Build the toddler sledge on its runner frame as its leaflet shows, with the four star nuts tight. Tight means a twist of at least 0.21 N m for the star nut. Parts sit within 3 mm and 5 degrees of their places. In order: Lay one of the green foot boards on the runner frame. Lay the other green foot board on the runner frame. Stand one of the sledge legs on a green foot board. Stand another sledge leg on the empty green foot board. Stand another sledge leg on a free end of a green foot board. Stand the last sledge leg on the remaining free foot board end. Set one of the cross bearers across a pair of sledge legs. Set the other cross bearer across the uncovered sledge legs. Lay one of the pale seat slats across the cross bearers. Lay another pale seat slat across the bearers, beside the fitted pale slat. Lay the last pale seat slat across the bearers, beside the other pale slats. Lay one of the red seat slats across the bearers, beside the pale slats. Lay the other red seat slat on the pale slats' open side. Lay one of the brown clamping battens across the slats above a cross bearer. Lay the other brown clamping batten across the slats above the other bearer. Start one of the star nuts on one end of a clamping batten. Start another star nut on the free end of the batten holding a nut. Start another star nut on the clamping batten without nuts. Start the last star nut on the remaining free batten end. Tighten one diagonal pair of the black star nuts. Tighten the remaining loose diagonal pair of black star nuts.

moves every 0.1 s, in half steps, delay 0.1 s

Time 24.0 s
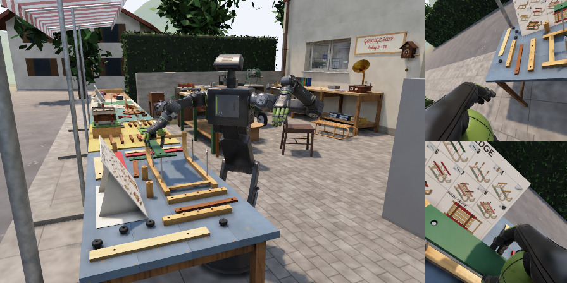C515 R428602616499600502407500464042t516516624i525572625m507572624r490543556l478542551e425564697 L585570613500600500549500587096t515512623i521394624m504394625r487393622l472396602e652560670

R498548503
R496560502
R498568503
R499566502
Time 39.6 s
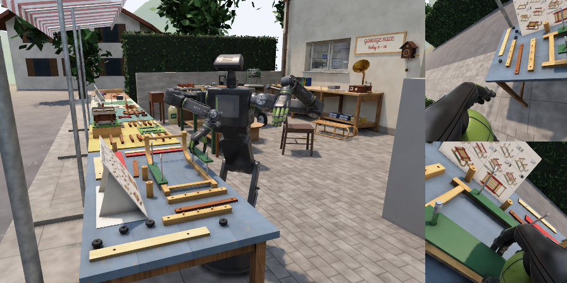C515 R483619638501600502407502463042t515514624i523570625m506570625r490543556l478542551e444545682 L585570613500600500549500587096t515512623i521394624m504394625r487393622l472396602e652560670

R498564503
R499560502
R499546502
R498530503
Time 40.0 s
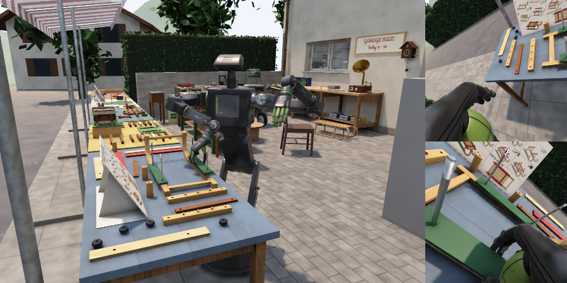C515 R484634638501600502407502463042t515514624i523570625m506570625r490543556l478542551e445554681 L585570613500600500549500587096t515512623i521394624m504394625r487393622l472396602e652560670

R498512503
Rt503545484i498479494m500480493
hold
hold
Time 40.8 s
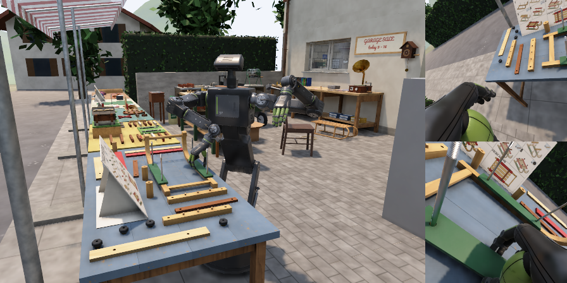C515 R483638638501600501407501463045t515512624i524571626m506571626r490543556l478542551e446556681 L585570613500600500549500587096t515512623i521394624m504394625r487393622l472396602e652560670

Rt500494500i499511500m500511500r500499502l500499501
Rt500496500m500510500r500497503l500499503
Rt500500499i500507500r500498506l500499503
R499498502t500503500r500499504l501498506
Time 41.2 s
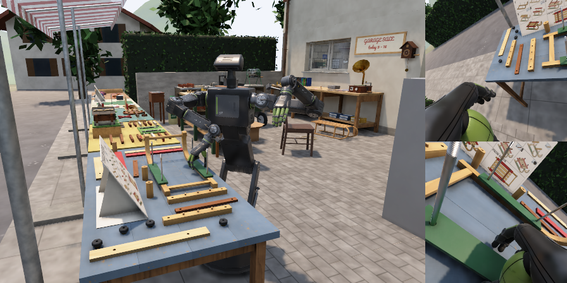C515 R483638638501600502407502463060t515507624i523582626m506582626r490541558l478541553e446557681 L585570613500600500549500587096t515512623i521394624m504394625r487393622l472396602e652560670

R499490502t500503500l500500503e504488498
R499476502r500500502l500500503
R501450503t500501500r500500502
R497424505t500501500r500500502
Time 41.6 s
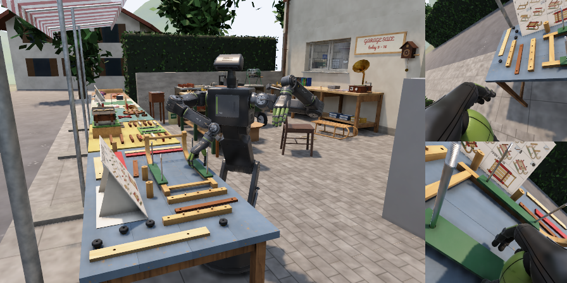C515 R483635638501600502407502463058t515510624i524583626m506583626r490540562l478540557e446554681 L585570613500600500549500587096t515512623i521394624m504394625r487393622l472396602e652560670

R492406509r500500502l501500501
R484398513r500500502e481436518
R471400519500502500500r500500502
R456406526l500499501
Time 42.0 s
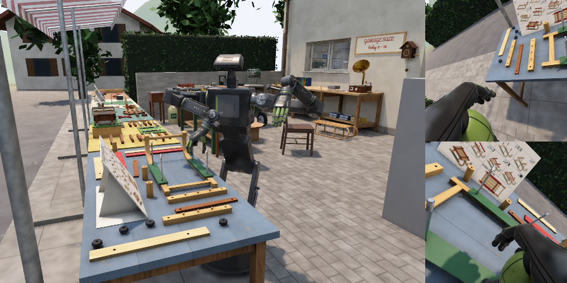C515 R481615640501600501407501463058t515510624i524583626m506583625r490540565l479540559e442543684 L585570613500600500549500587096t515512623i521394624m504394625r487393622l472396602e652560670

R442418534500504500500r500500501
R428432541500504500500e449444560
R417450546503506499500e447444570
R412466550503506499500e442464577
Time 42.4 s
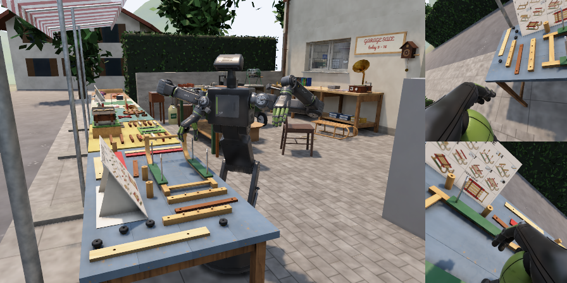C515 R467598647501600501406501466058t515510624i524583626m506583625r490540566l478539559e431532695 L585570613500600500549500587096t515512623i521394624m504394625r487393622l472396602e652560670

R410480553500506500500e437490581
R406488553e440502585
R404496554500506500500
R406498553500506500500
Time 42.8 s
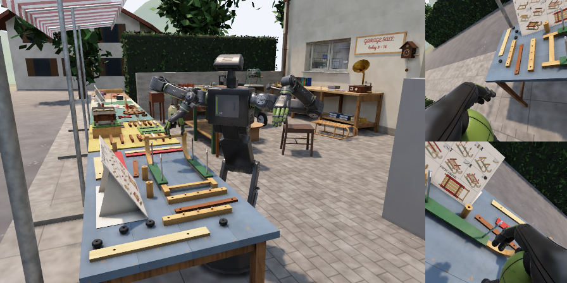C515 R447595658501600501405501469058t515510624i524583626m506583625r490540566l478539559e417527713 L585570613500600500549500587096t515512623i521394624m504394625r487393622l472396602e652560670

R406500553502506501500
R406498553502506501500
R406498553500506500500e470526597
R406500553499506502500e476532599
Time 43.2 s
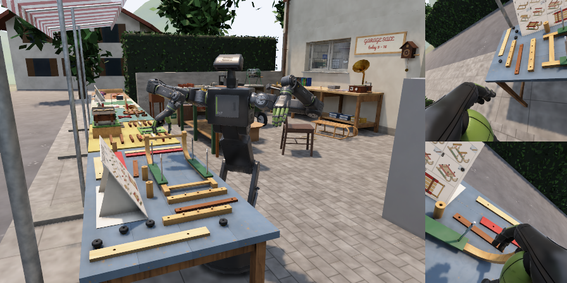C515 R427595669501600502403502474058t515510624i524583626m506583625r490540566l478539559e407533734 L585570613500600500549500587096t515512623i521394624m504394625r487393622l472396602e652560670

R406500553499506502500
R407500554500506500500
R406498553500506500500
R406498553499506502500
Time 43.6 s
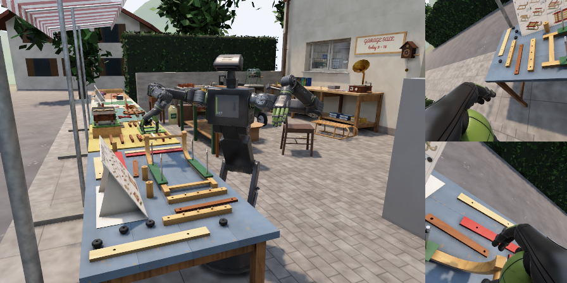C515 R407595680502600501402502478058t515510624i524583626m506583625r490540566l478539559e403540755 L585570613500600500549500587096t515512623i521394624m504394625r487393622l472396602e652560670

R406498553499506502500
R408498552499506502500
R407498554502506501500
R407500554502506501500
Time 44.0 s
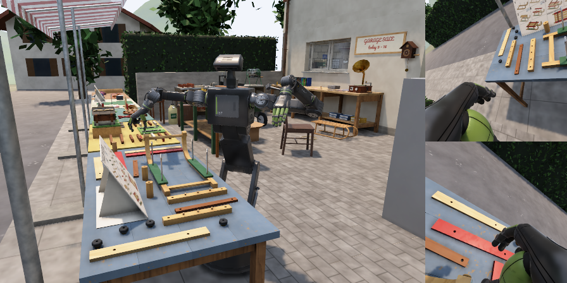C515 R386595691501600501402501482058t515510624i524583626m506583625r490540566l478539559e404549771 L585570613500600500549500587096t515512623i521394624m504394625r487393622l472396602e652560670

R407498551499506502500
R407498551499506502500
R407498551
R408498552499504502500
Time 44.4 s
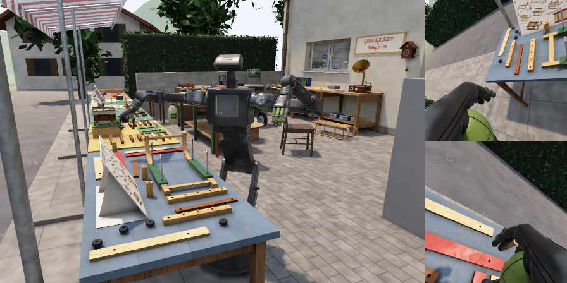C515 R366595702501600501401501486058t515510624i524583626m506583625r490540566l478539559e407554779 L585569614500600500549500587096t515512623i521394624m504394625r487393622l472396602e652560670

R408498552499506502500
R407498551499506502500
R407498551499506502500
R409498551499506502500
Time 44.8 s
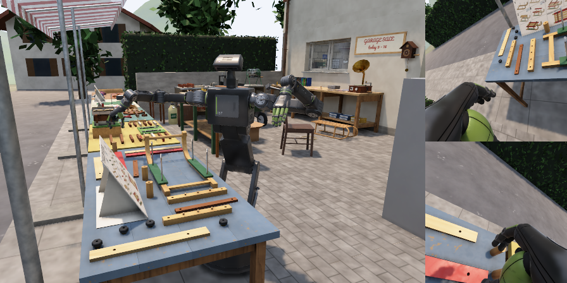C515 R345595713501600501401502490058t515510624i524583626m506583625r490540566l478539559e408555782 L585569614500600500549500587096t515512623i521394624m504394625r487393622l472396602e652560670

R409502551501506503500
R410510549501506503500
R415528545499506502500
R424550539499506502500e490484457
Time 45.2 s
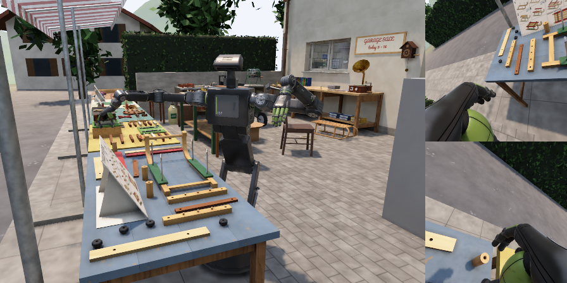C515 R325597724501600501400501494058t515510624i524583626m506583625r490540566l478539559e406553778 L585569614500600500549500587096t515512623i521394624m504394625r487393622l472396602e652560670

R443568529e489488459 Le501498498
R465578517501502503500
R483572508
R497554501
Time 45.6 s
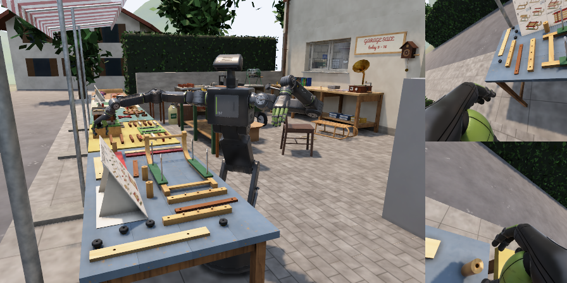C515 R314613730502600501400502496058t515510624i524583626m506583625r490540566l478539559e404552769 L585570614500600500549500587096t515512623i521394624m504394625r487393622l472396602e652560670

R503530499
R504510498
hold
hold
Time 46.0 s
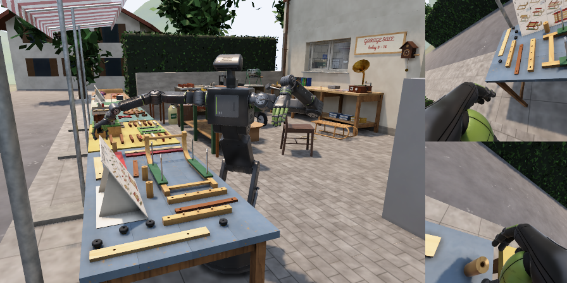C515 R314619730501600501400501497058t515510624i524583626m506583625r490540566l478539559e403553767 L585569614500600500549500587096t515512623i521394624m504394625r487393622l472396602e652560670

hold
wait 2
R504496498
hold
hold
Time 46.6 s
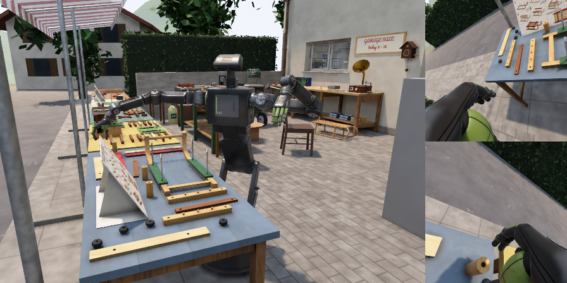C515 R314619729501600501400501497058t515510624i524583626m506583625r490540566l478539559e403553767 L585569614500600500549500587096t515512623i521394624m504394625r487393622l472396602e652560670

hold
R502510501t500505500i500495500m500495500
R502524501
R503538499501502503500t500505500m500495500
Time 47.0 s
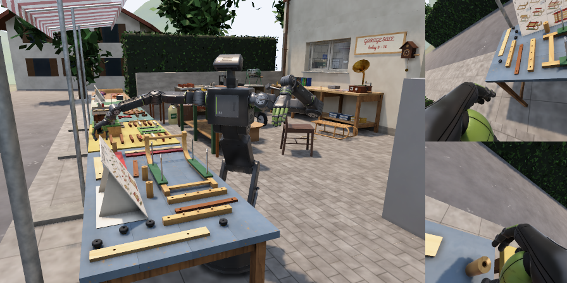C515 R314621729501600501400501497053t515513624i524581626m506581626r490540566l478539559e403553766 L585569614500600500549500587096t515512623i521394624m504394625r487393622l472396602e652560670

R503544499t500504500i500498500
R503538499t501516498i499492499m500492498r500500498l501500498
R502526501t500505499i500496499m500497499r500500499l501500500
R501512503t500497500i500501500m500501500r500500501
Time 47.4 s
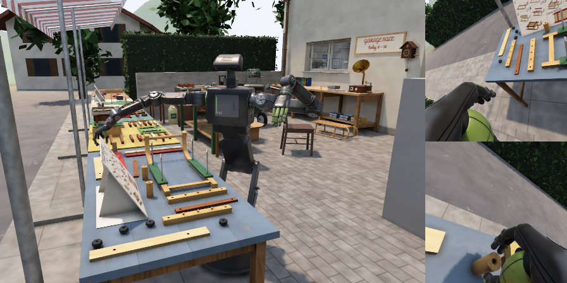C515 R314630729500600501400500497035t516524624i523574625m506574625r490540565l479539559e403555763 L585569614500600500549500587096t515512623i521394624m504394625r487393622l472396602e652560670

R502502501i500503500l500500501
Rr500500501
hold
Rt500505500i500496500m500495500
hold
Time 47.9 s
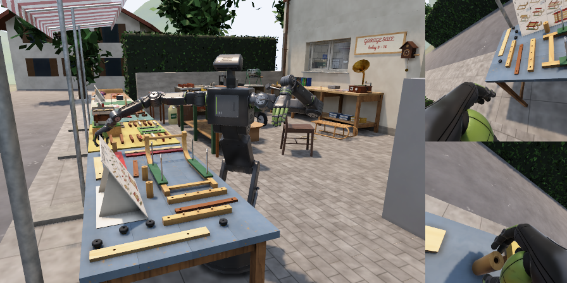C515 R314631729500600501400500498044t515517624i523576625m506576625r490540566l479539559e403556762 L585569614500600500549500587096t515512623i521394624m504394625r487393622l472396602e652560670

Ri500496500
Rt500504500i500496500m500495500
Ri500496500
Rt500503500i500496500m500495500
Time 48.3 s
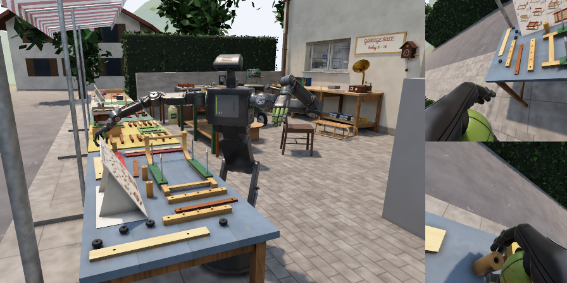C515 R314631729500600501400500498033t515523624i523571625m506571625r490540566l479539559e403556762 L585569614500600500549500587096t515512623i521394624m504394625r487393622l472396602e652560670

Rt500503500i500496500m500495500
Rt500503500i500496500m500495500
Rt500499500i500496500m500501500
Rt500507499i500498500m500497499
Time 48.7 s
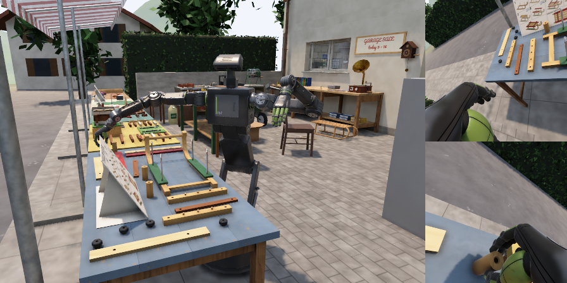C515 R314631729500600501400500498027t515524624i523566625m506566626r490540566l479539559e403556762 L585569614500600500549500587096t515512623i521394624m504394625r487393622l472396602e652560670

Rt502524493i499491497m500489495r500500497l500501498
Rt503532489i498487496m499485494l501500497
R502494501i498487495r500500497l501500497
R502482501i498486495m499484493r500500497l501500498
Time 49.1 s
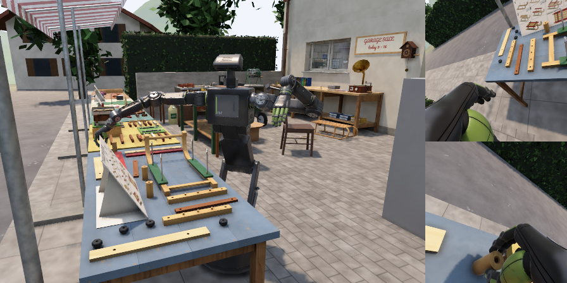C515 R314631729500600501400500498023t516527624i524565625m506565625r490540564l479539558e403556762 L585569614500600500549500587096t515512623i521394624m504394625r487393622l472396602e652560670

R503464502i498485495r500500497l500500498
R504436501r500500497l500500498
R506414499
R513400494t503531488m500484493r500500497l500501498
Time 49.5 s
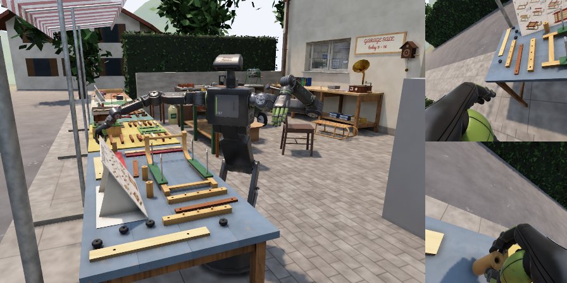C515 R314624729500600501400500498023t516527624i523565625m505565625r490540561l479539555e403554766 L585569613500600500549500587096t515512623i521394624m504394625r487393622l472396602e652560670

R519396489t503535485i498483494m500482492l500501498
R530396479501498498500t504538482i498481493m500480491r500501498l500501498
R541402470t504540481i497480492m500479490l500501498
R554414459r499501499
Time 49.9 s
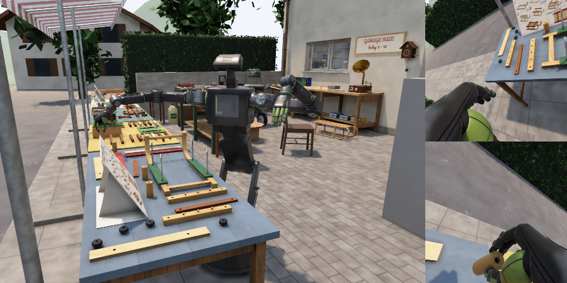C515 R318602726500600501400500497022t516528624i524565625m505565625r490540558l479540552e405552772 L585569614500600500549500587096t515512623i521394624m504394625r487393622l472396602e652560670

R565428449r499501499l500501499
R574446441
R581460436
R584474433r500502499
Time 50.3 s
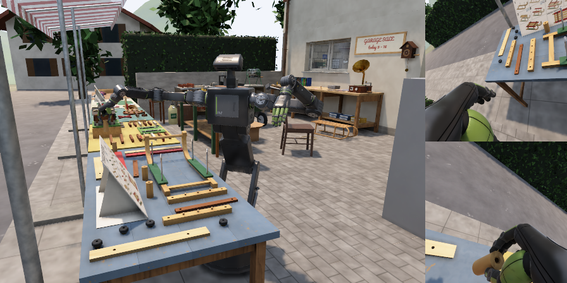C515 R330587716499600501400500497022t516528624i523565625m506565625r490541557l478542551e405551774 L585569614500600500549500587096t515512623i521394624m504394625r487393622l472396602e652560670

R587486430
R587494430
R589498429499500497500e495480471
R589500429e495476468
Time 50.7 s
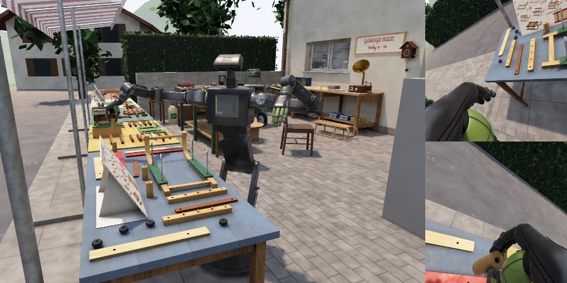C515 R348583702499600501400499497022t516528624i523565625m506565625r490543556l478542551e405549771 L585569614500600500549500587096t515512623i521394624m504394625r487393622l472396602e652560670

R586498432e495474461
R587500433
R587498433
R584498433
